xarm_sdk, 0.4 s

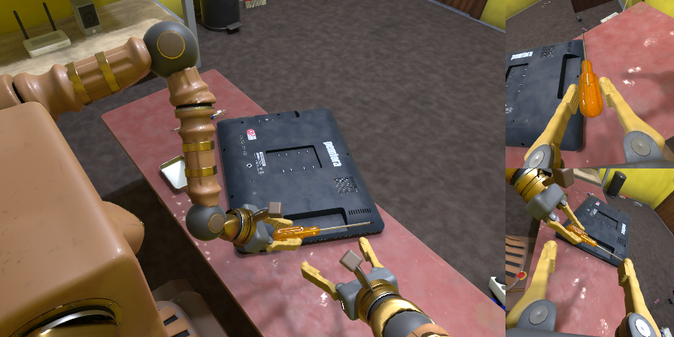R 434 -180 219, 26 84 -47, 96 -25 9, 100. L 437 -52 137, 75 -24 -61, -31 -95 0, 31. Camera 111 -383 846, 39 55 -74, 81 -59 -1
right.set_servo_cartesian([434.3, -179.7, 219.4, 168.7, -61.4, 85.3])
right.set_gripper_position(850)
left.set_servo_cartesian([436.9, -51.7, 137.5, -179.8, -52.2, -18.1])
left.set_gripper_position(267)

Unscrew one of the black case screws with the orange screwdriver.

right.set_servo_cartesian([434.2, -179.7, 219.4, 168.7, -61.4, 85.4])
left.set_servo_cartesian([428.5, -47.3, 168.9, -180.7, -41.8, -16.1])
left.set_gripper_position(186)
